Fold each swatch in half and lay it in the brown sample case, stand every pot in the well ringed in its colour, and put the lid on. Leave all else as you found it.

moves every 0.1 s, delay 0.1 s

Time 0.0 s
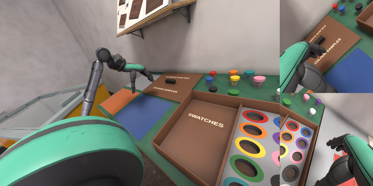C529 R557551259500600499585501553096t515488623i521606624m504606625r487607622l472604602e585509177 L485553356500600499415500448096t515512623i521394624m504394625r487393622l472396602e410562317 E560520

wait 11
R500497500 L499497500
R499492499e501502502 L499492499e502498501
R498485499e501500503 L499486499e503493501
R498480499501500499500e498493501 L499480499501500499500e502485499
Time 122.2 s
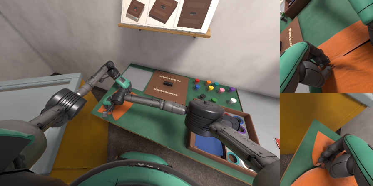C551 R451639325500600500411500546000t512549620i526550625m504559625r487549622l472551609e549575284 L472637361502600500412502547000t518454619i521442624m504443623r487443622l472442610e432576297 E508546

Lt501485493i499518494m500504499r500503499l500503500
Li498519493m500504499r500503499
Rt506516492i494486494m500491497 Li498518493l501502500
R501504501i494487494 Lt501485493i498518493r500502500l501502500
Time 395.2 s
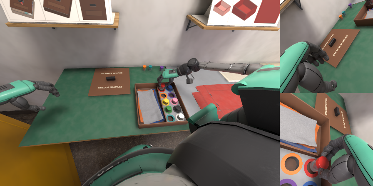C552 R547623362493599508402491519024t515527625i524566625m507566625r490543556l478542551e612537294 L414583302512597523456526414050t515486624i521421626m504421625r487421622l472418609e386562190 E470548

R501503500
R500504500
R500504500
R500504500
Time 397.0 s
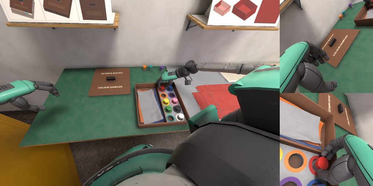C552 R547628362494600504402493520030t515524625i524569626m507569625r490543556l478542551e610537298 L414583302512597523456526414050t515486624i521421626m504421625r487421622l472418609e386562190 E470548

Rr500499504l500499504
Rt500499500l500499503
Rr500499507l501499505
Rl501499504
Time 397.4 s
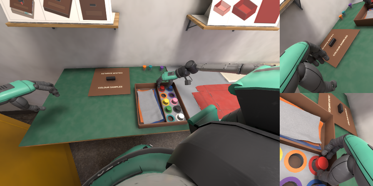C552 R547628362494600504402493520034t515522625i524572626m507571625r490541561l478540555e610537298 L414583302512597523456526414050t515486624i521421626m504421625r487421622l472418609e386562190 E470548

Rr500499505l501499504
Rr500500502
Rr500500501
Rl500500501
R500496499
R500489499
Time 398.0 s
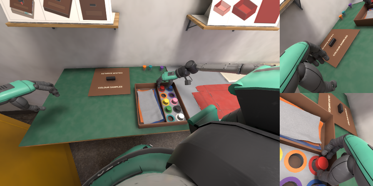C552 R547628362494600504402493520035t515522625i524572626m507571625r490540566l479539559e610537298 L414583302512597523456526414050t515486624i521421626m504421625r487421622l472418609e386562190 E470548

R500483500
R499482502500501500500
R497481507500503500500
R493482514500504500500
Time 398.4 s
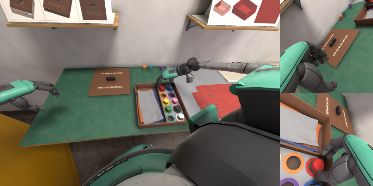C552 R547623362494600504402493520035t515522625i524572626m507571625r490540566l478539560e611537295 L414583302512597523456526414050t515486624i521421626m504421625r487421622l472418609e386562190 E470548

R490483520500505500500m500501500
R488487523501507500500
R487490525501509500500
R486491527501510500500
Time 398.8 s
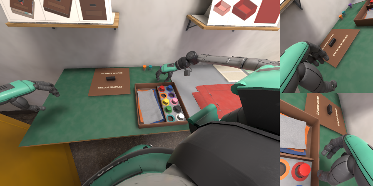C552 R544616370494600505404493527035t515522625i524572626m507572625r490540566l478539560e610537298 L414583302512597523456526414050t515486624i521421626m504421625r487421622l472418609e386562190 E470548

R486492529502511500500t500499500i500501500m500501500
R485493530502512500500
R484495531502513500500i500502500m500502500
R483496533502513500500t500499500
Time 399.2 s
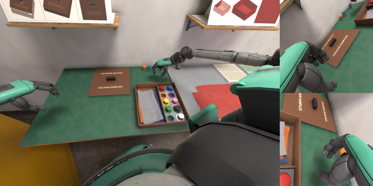C552 R538613381495600508409492541036t515521625i524572626m507573625r490540566l478539560e605536305 L414583302512597523456526414050t515486624i521421626m504421625r487421622l472418609e386562190 E470548

R483497533502512500500t500498500e480495521
R483498533502512500500e477494522
R484499533502513500500i500501500m500501500e476494521
R484502533502513500500e473498522
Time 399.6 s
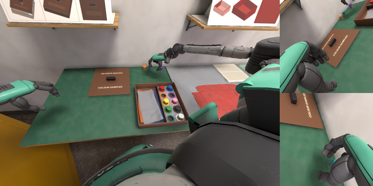C552 R531612395497599510418491557039t515520625i524574626m507574625r490540566l478539560e596535314 L414583302512597523456526414050t515486624i521421626m504421625r487421622l472418609e386562190 E470548

R484503532502512500500t500499500i500501500e472498520
R484504531502512500500e470497519
R486505529502511500500
R487506526502511500500
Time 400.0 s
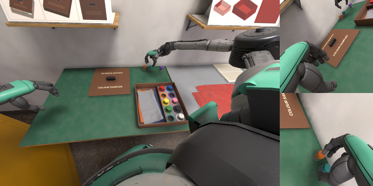C552 R525613408499599513429490570041t514519625i524575626m507575625r490540566l478539560e585534322 L414583302512597523456526414050t515486624i521421626m504421625r487421622l472418609e386562190 E470548

R489506523502510500500
R490508520502508500500e476508510
R492512517501506500500
R493516514501504500500
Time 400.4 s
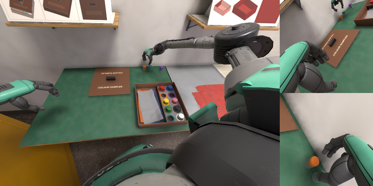C552 R520616418500599515439488579041t514519625i524575626m507575625r490540566l478539560e574535327 L414583302512597523456526414050t515486624i521421626m504421625r487421622l472418609e386562190 E470548

R495518512501503499500
R495517510501503499500
R497513507500503500500
R499506504
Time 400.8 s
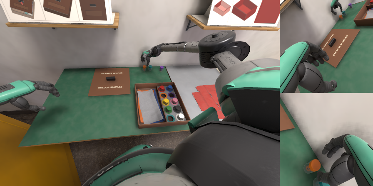C552 R517623423502599516443488582041t514519625i524575626m507575625r490540566l478539560e565541330 L414583302512597523456526414050t515486624i521421626m504421625r487421622l472418609e386562190 E470548

hold
R500499500
hold
R500502500
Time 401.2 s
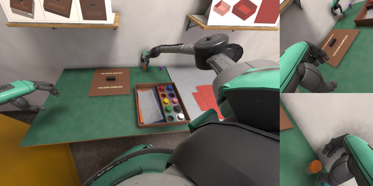C552 R517624424502599515445488582041t514519625i524575626m507575625r490540566l478539560e563543330 L414583302512597523456526414050t515486624i521421626m504421625r487421622l472418609e386562190 E470548

R500506500
R500510500
R500512500
R500512500
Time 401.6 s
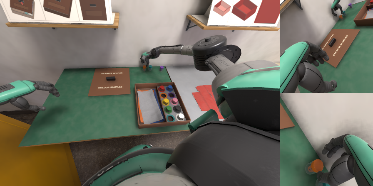C552 R517627424502599515445488582041t514519625i524575626m507575625r490540566l478539560e562545330 L414583302512597523456526414050t515486624i521421626m504421625r487421622l472418609e386562190 E470548

R501511500
R500508500
hold
hold
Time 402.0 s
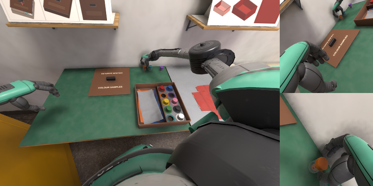C552 R517631424502599515445488582041t514519625i524575626m507575625r490540566l478539560e561548329 L414583302512597523456526414050t515486624i521421626m504421625r487421622l472418609e386562190 E470548

hold
Rt501506500i500494500m500495500
hold
Rt500506500i500494500m500495500
Rt500505500i500494500m500495500
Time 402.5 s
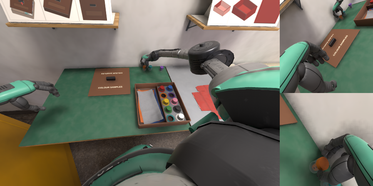C552 R517631424502599516445488582033t515523625i524570626m507571625r490540566l478539560e560548329 L414583302512597523456526414050t515486624i521421626m504421625r487421622l472418609e386562190 E470548

Rt500505500i500494500m500495500
Rt500500499i499499500m500495500
Rt500503499i499497499m500499499
Rt501508498i499495499m499498499l501500499
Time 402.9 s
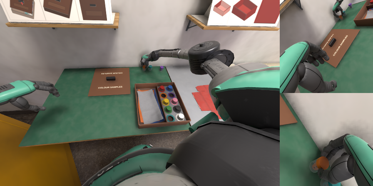C552 R517631425502599516445488582027t515525625i524567626m507567626r490540566l478539560e561548329 L414583302512597523456526414050t515486624i521421626m504421625r487421622l472418609e386562190 E470548

Rt501513497i499494498m499497498r500500497l501500497
Rt501515497i499493499m500496499
Rt501513497i499493498r500500497l501500497
Rr500500497l501501498
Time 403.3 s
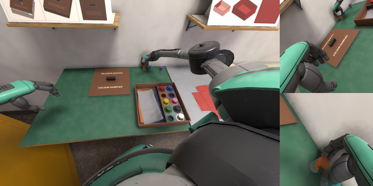C552 R517631424502599516445488582025t514527624i524566626m506567625r490540563l479539557e561548329 L414583302512597523456526414050t515486624i521421626m504421625r487421622l472418609e386562190 E470548

Ri499492498m500495498l501501498
Rr500500497l500500498
hold
R500495500r500501497l500500498
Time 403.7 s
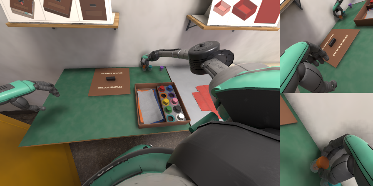C552 R517631424502599516445488582024t514527624i524566626m507566625r490540560l479540554e561548329 L414583302512597523456526414050t515486624i521421626m504421625r487421622l472418609e386562190 E470548

R500487500
R501480500
R500476499r500501498l500501498
R501474497e512478500
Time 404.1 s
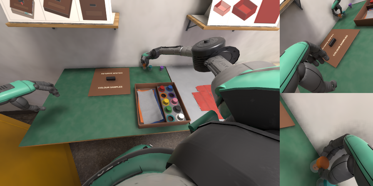C552 R517626424502599516445488582024t514527624i524566626m507566625r490541558l479540553e562545330 L414583302512597523456526414050t515486624i521421626m504421625r487421622l472418609e386562190 E470548

R503472492e518475498
R507474485r499501499l500501499e527477493
R509477479500499500500e532482490
R511482474e534487487
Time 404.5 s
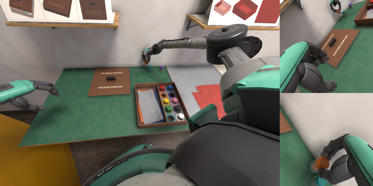C552 R519615420502599516445488582024t514527624i524566626m507566625r490542556l478541551e570536328 L414583302512597523456526414050t515486624i521421626m504421625r487421622l472418609e386562190 E470548

R512488471e536496484
R513491468
R515494465
R516494462500499500500
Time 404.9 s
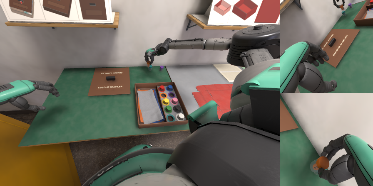C552 R524610408501599516444487582024t514527624i524566626m507566625r489543556l478542550e585533322 L414583302512597523456526414050t515486624i521421626m504421625r487421622l472418609e386562190 E470548

R517495459
R518497458
R518499458
R518501457499499499500
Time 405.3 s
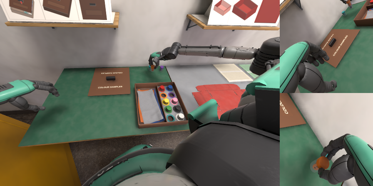C552 R530608392501599517444487581024t514527624i524566626m507566625r489543556l478542550e599534311 L414583302512597523456526414050t515486624i521421626m504421625r487421622l472418609e386562190 E470548

R518502456
R519502456
R519503456
R518504457e519508458
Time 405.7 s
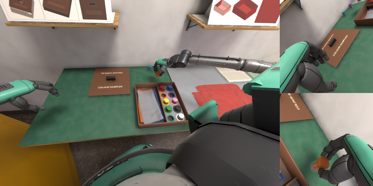C552 R538608374501599517443487581024t514527624i524566626m507566625r489543556l478542550e611537296 L414583302512597523456526414050t515486624i521421626m504421625r487421622l472418609e386562190 E470548

R517506459499499500500e516509459
R515506464
R513508468
R510506475
